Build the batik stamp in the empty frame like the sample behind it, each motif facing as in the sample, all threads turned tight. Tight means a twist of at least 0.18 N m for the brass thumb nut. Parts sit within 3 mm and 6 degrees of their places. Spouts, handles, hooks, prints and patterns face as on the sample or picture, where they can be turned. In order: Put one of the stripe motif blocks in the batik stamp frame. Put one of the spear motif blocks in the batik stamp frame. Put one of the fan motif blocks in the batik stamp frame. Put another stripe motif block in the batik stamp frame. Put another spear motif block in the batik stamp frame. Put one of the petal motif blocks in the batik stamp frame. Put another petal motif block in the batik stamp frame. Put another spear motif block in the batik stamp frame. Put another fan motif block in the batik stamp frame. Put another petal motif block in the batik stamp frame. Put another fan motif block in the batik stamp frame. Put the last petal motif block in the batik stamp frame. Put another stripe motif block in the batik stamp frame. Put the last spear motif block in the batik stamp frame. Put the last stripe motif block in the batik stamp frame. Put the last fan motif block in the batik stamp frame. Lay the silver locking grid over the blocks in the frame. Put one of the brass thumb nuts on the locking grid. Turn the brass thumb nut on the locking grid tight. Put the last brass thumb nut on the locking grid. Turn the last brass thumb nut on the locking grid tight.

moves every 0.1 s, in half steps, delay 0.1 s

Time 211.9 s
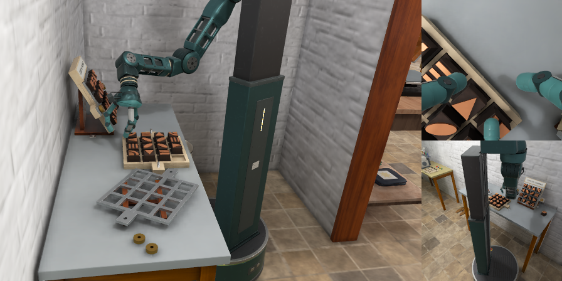C524 R430639569486597482445508583061t500461652i533519652m466519652e479587637

R497498499514404518500
R501500497514400518500
R501500497514400518500
R502498499514400518500
R500498500515400520500
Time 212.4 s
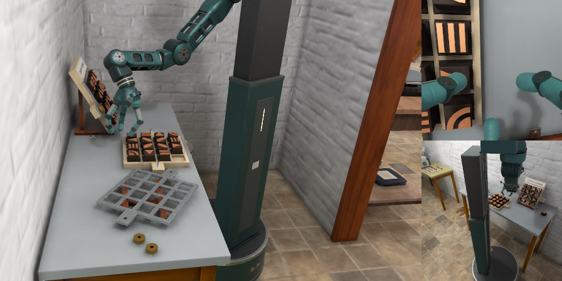C524 R430639570486597481402489519061t500461652i533519652m466519652e470576628

R500498500515400520500
R501498497514400518500
R501498497514402518500
R500500500515402520500
R503500501515400520500
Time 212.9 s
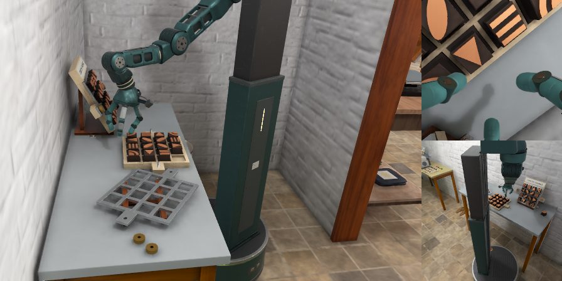C524 R430639570486597481427477436061t500461652i533519652m466519652e469566617

R503500501515400520500
R499500503514406518500
R495500516509434514500
R490498535503462510500
R488498559500474506500
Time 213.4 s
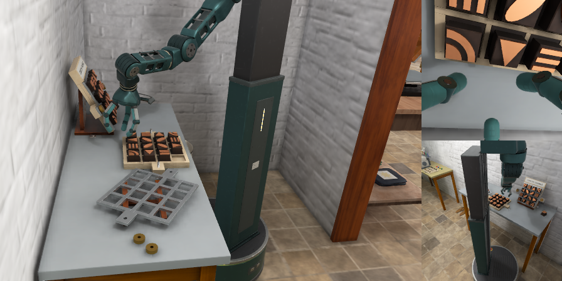C524 R430639571486597480499480402061t500461652i533519652m466519652e477572617

R491498576500474506500
R500498597502470506500
R508496609504468507500
R510496615506466506500
R506496614508464504500
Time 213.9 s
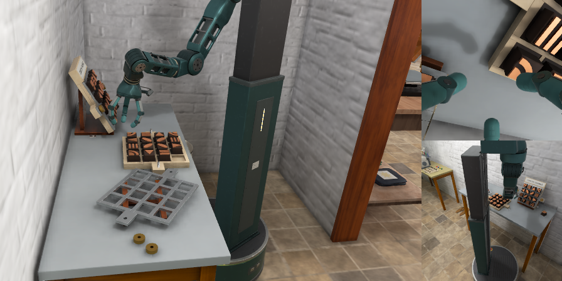C524 R428638591486597478525482405061t500461652i533519652m466519652e485589635

R495496613509464503500
R482496613511462503500
R473498610511462501500
R468500607513460500500
R466502608515462499500
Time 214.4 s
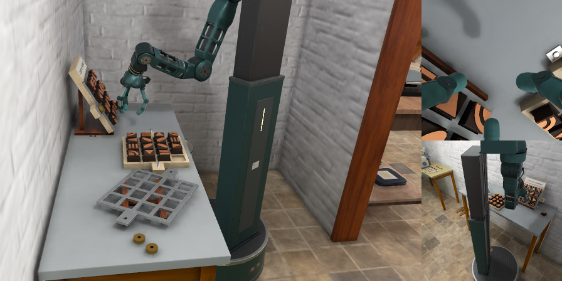C524 R426637621491598482555490417061t500461652i533519652m466519652e493598653

R465502610515462499500
R462502609514462498500
R459504606513462496500
R451506600515462495500
R444506592515464495500
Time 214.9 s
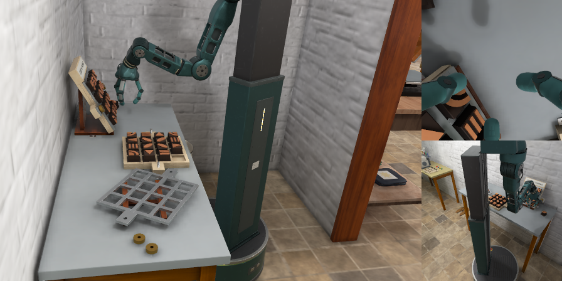C524 R417638649498600491580496440061t500461652i533519652m466519652e492599662

R441506583513466496500
R444508573511470494500
R450510560511476494500
R457510550509480495500
R468514538508484498500
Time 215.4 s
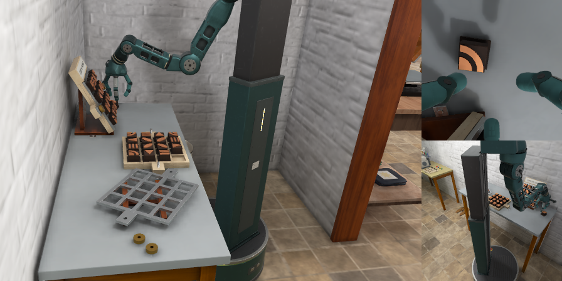C524 R403640670505600502593496464061t500461652i533519652m466519652e481595667

R479518526504488499500
R490518514
R496514506
hold
R500502500502500499500
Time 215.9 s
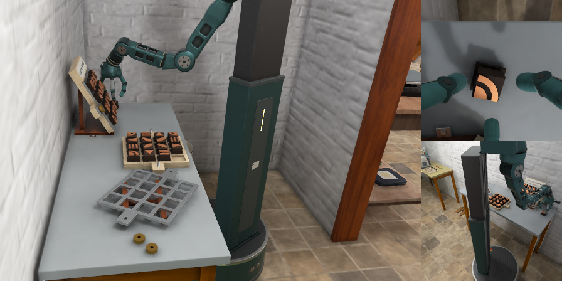C524 R398644676506600505596496472061t500461652i533519652m466519652e477593669

hold
R500500500500500500500
R500502500t500502500i498499500m501499500
R501512502t500508500i493496500m506496500
R503522501t500511500i490494500m509495500
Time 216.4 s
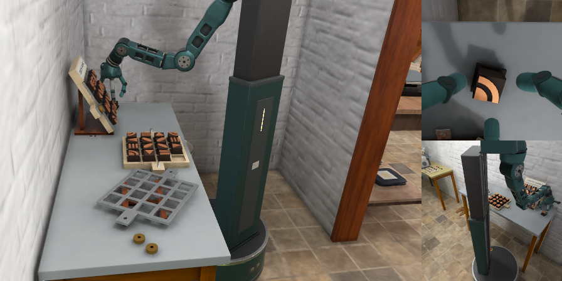C524 R398644676506600506596496472060t500461652i533519652m466519652e477593669

R501528502t500510500m509495500
R500530500t500503499i496497498m504498499
R500524500t500501500i499499500m500500501
R500518500m500500501
Rt500505499i493496499m506497499
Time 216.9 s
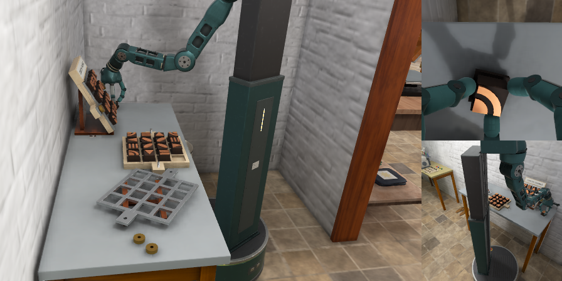C524 R398650676506600506596496472041t500472652i525514651m475515652e477593669

Rt500510497i487492495m512493495
Rt500512496i484491493m515491493
Rm514492494
Rt500510496m513493495
R502494499t500506498i491495497m507496497
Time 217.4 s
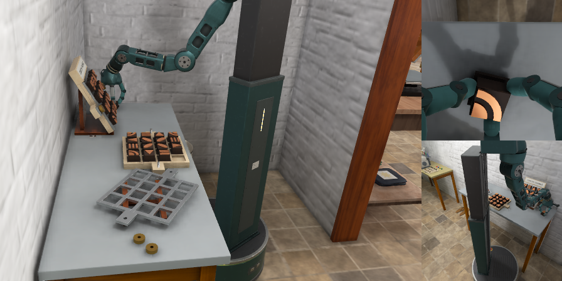C524 R398652676506600506596496472037t500474652i524514652m476514652e477593669

R500488500t500505498
R500478500
R500470500t500507498i489494496m509495497
R504462494500502500500t500508497
R511456488499506503500i488493495m510495496
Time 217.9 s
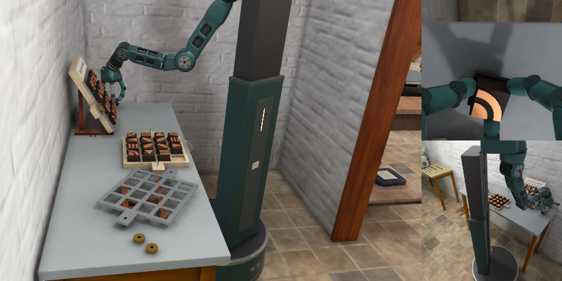C524 R398648676506600506596496472038t500473652i524514652m476514652e477593669

R524456475497510503500t500506498i490494496m508496497
R534458462495514504500t500505499i491495497m507496498
R541462446496518506500t500506498i490494496m508496497
R548466436494524506500t500507498i489494496m509495497
R552472422492528507500t500508497i488493495
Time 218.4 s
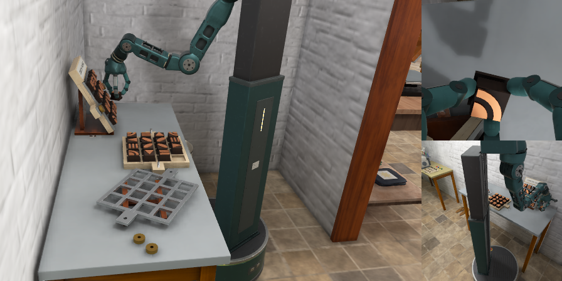C524 R404637668503600503593498463038t500473652i524514652m476514652e483596666

R553476411490530508500
R550482402490530508500
R544486397489530506500
R537490393489530506500
R534492392489530506500
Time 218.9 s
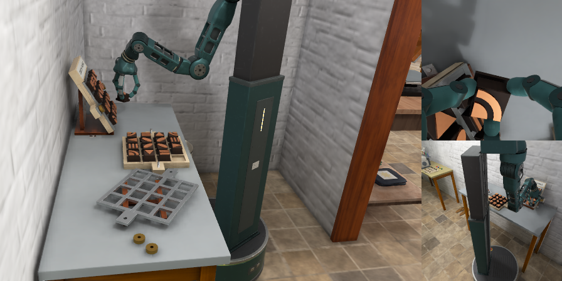C524 R417631645495600495580501440038t500474652i524514652m476514652e491598660

R532494391489530504500t500506498i490494496m508496497
R527494390489530504500t500505498i491495497m506497498
R525496389488530502500
R523496389488530502500
R520498388488530502500
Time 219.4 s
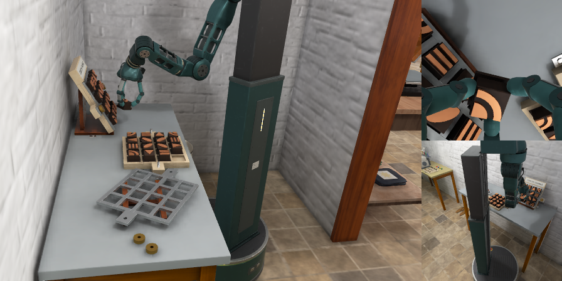C524 R424630617488599488561498421038t500473652i524514652m476514652e490596648

R515500390488528502500t500505498i492495497m506497498
R506502397490526501500i491495496m506497498
R500502403490522501500t500506498i490494496m507496498
R493504414491520499500t500507497i489494495m509496497
R489508422493518498500t500508497i488493495m509495496
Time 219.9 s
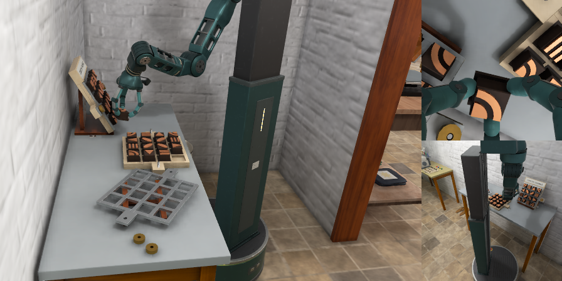C524 R427630589483597483541491409038t500473652i524514652m476514652e486588633

R486508431494516500500
R486508439496512499500
R488508449496510499500
R489506459495516497500
R494504477491544490500
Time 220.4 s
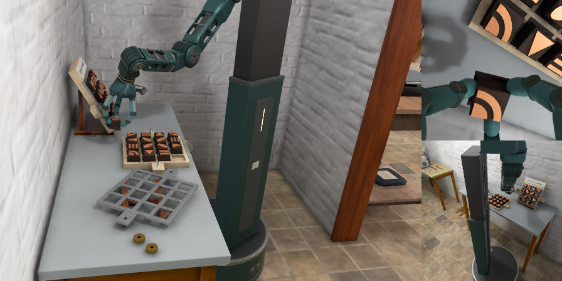C524 R424632572481596481529487405038t500474652i524514652m476514652e479576619

R497500490484576484500
R498500501481594481500
R499498503481598481500
R501498502481598481500
R501498502481598479500
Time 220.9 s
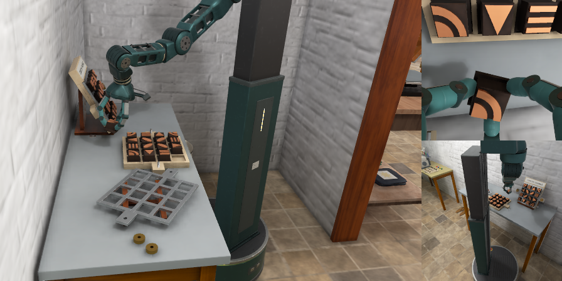C524 R423633569481596480466475410038t500474652i524514652m476514652e470564614

R499500503481598479500
R498500501481598479500
R500500500481598479500
R501500502481598479500
R501500502481596479500
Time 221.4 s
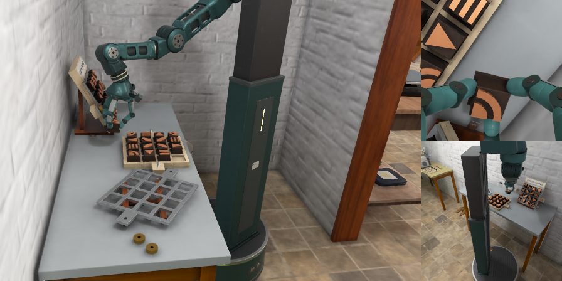C524 R423633569481596481406476474038t500474652i524514652m476514652e465565620

R501500502481596479500m509496497
R501500502481598481500
R502500499481592481500
R499504484486564488500
R496506468494532494500
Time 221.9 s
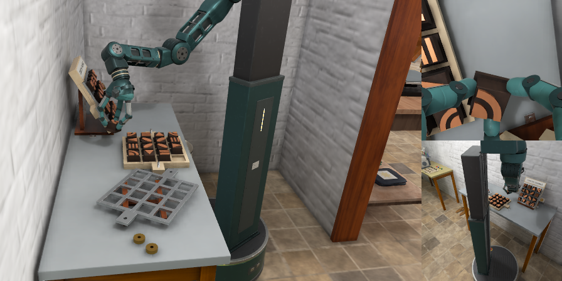C524 R423633569482596481418495557038t500474652i524514652m476514652e470579632

R497510453497516497500
R502512449499516496500
R514510453499518496500
R527506462499520496500
R543504471501522496500
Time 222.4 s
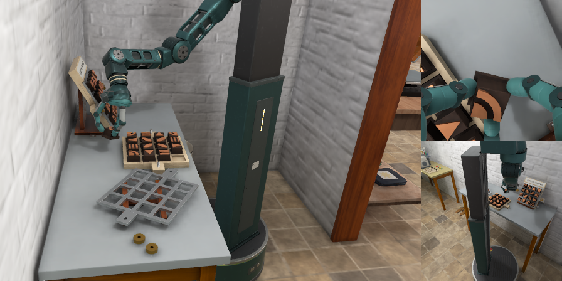C524 R423635558482597482433501574038t500474652i524514652m476514652e470575627

R558502477501524496500
R576500481502528493500
R591500487501532491500
R596500492503534491500
R597500495506536492500
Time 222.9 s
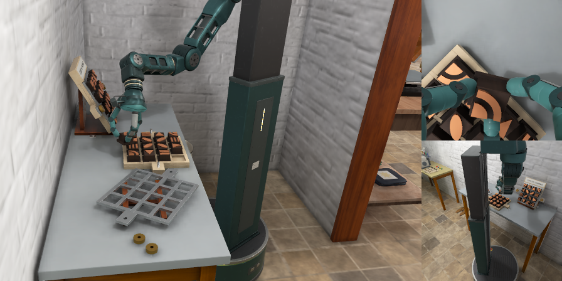C524 R440636552484598487452504588038t500474652i524514652m476514652e482583627

R593502495506536492500
R587504497506534492500m509496498
R582504499508532491500m509496498
R576502500508528493500
R573502504506526494500t500506498i489495496m507497498
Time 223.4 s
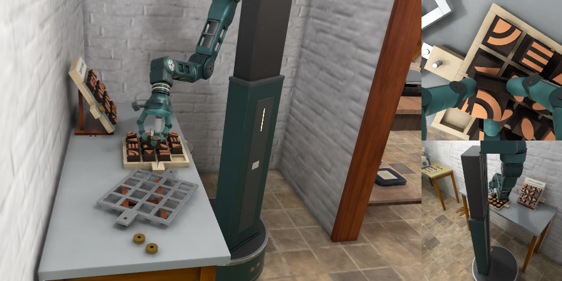C524 R463636552488599496480501598038t500474652i524514652m476514653e496590629

R568502507505522496500t500505499i491496497m506498498
R559506508505518496500m506498498
R551512507505516496500t500505498m506498497
R537522505503512497500m506498498
R524528503502508499500
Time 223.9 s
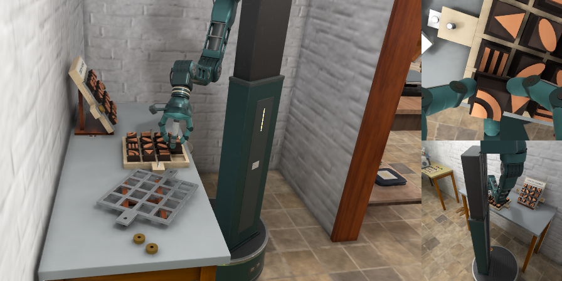C524 R479638553492600503499497600038t500473652i524514652m476514653e504593630

R511528501
R504524501t500506498i490495496m507497498
R501518502t500507498i489494495m508496497
R501512502i487494495m509496497
Ri488494495m509496497
